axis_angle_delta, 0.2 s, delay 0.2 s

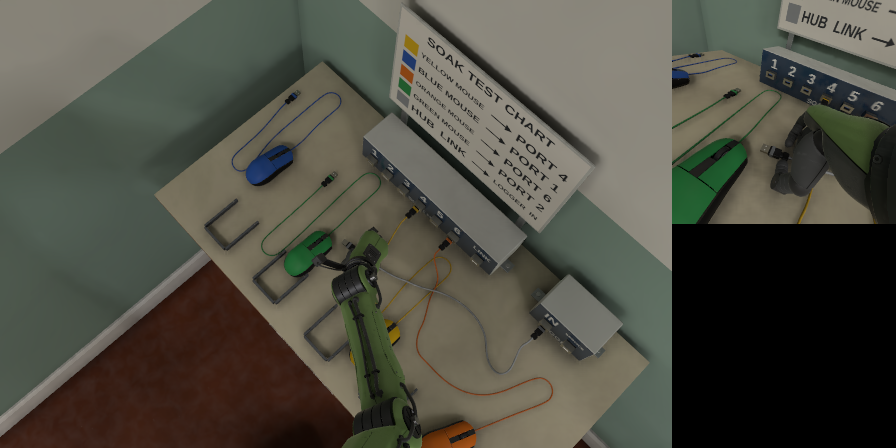R 516 -468 2, 29 13 -95, 42 -91 1, 13, tips 18 27 106, 17 67 108, 6 43 74, -10 40 66. Base. Camera 130 -246 1376, 32 -14 -94, -44 -90 -1

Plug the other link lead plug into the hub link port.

position: 0.0 0.0 -0.6; rotation: 0.82 -0.57 -0.04 0.4; gripper: 1.2; thumb: 0.0 0.2 0.0; index: 0.0 -0.2 0.0; middle: 0.0 0.0 0.0; ring: 0.0 0.0 0.0
base: 0.0 0.0 0.0
